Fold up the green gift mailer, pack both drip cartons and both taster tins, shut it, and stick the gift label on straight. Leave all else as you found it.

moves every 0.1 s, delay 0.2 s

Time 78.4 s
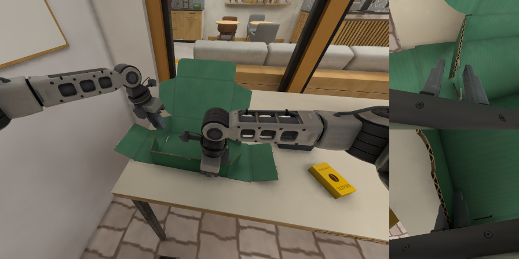C544 R514610313500600501520499598003e583546294 L468598356526596509586481452030e406537297 E505543

L500500500500500500470
hold
hold
hold
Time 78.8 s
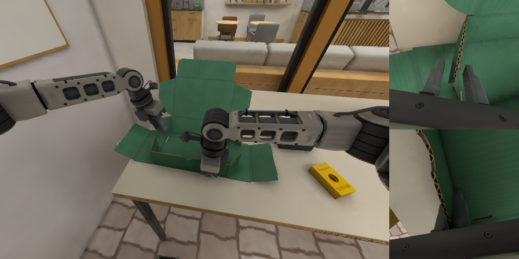C543 R514611312500600501520499598003e583547294 L468599356526596509586481452030e406537297 E505543

hold
hold
L501501500501499500500
L502502497506495501500
L503503495512492502500
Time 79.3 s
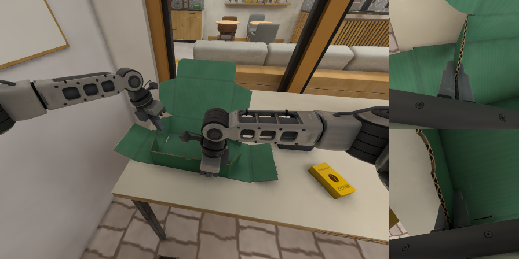C543 R514611312500600501520499598003e583547294 L468599356526596509586482452002e406537297 E505543

L503504494514490502500
L504505494513490501500
L504505494513489501500
L504505494514489500500
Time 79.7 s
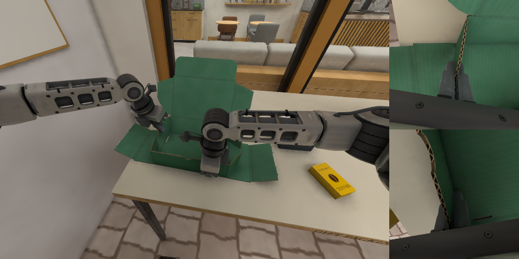C543 R514611313500600501520499598003e583547294 L469600354521594526591491459002e402537294 E505543

L503506494514490500500
L503506495514490499500
L502507495515493498500
L501508496515497497500
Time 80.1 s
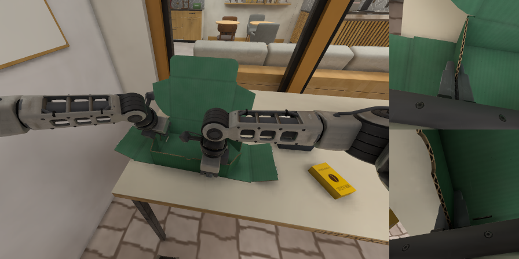C543 R514611313500600501520499598003e583547294 L471602351514586549596499474002e400539292 E505543

L500511498509499498500e496510495
L500516499504500499500e501507499
L500516499
hold
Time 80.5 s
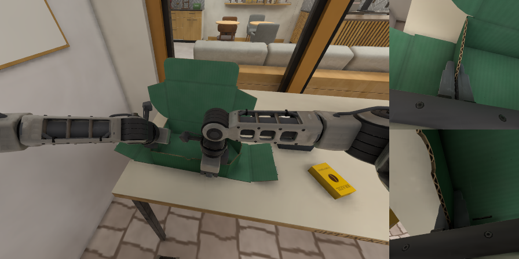C543 R514611313500600500520500598003e583547295 L471604350513575565598500480002e399544291 E505543

L500513500
hold
R501504499 L500513500498500500500
R500502500499500500500
R500499501499501500517
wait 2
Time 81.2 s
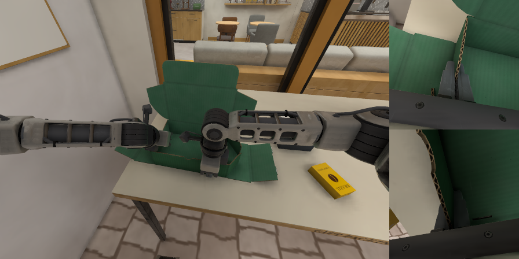C543 R514611313500600501520499598003e583547295 L471605350513573567598500480002e399545291 E505543

hold
R499496501499500500509
R499476500
R501456500500500500507
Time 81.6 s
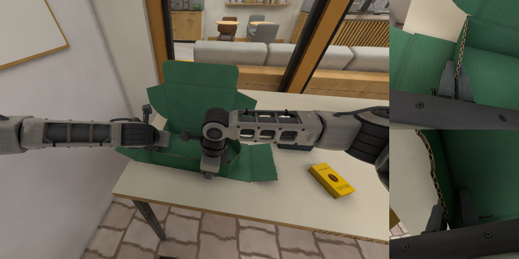C543 R514610313500600501521499598020e583547295 L471605349513573567598500480002e399545291 E505543

R506452501
R513460505500500500507
R527475512
R540488519499500500507e528490487
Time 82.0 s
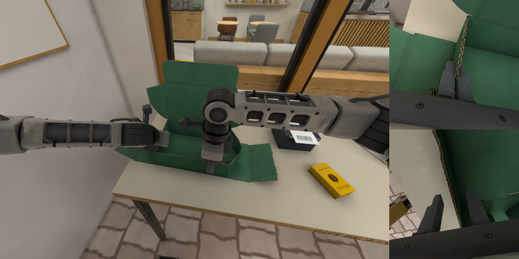C543 R515595313500600501521499598036e585540295 L471605350513573567598500480002e399545291 E505543

R548497523e532493483
R550502524500500500505
R546508522
R537515519500500499505
